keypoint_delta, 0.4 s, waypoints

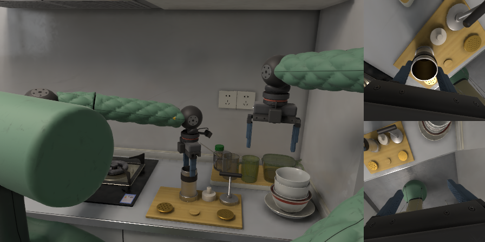R 257 287 777, 0 100 0, 97 0 -23, 110. L 36 484 1025, 0 100 0, 33 0 -95, 60. Camera 618, 0 27 96, 100 -2 0

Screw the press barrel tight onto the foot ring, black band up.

R500500500 L500507500434500519566500482
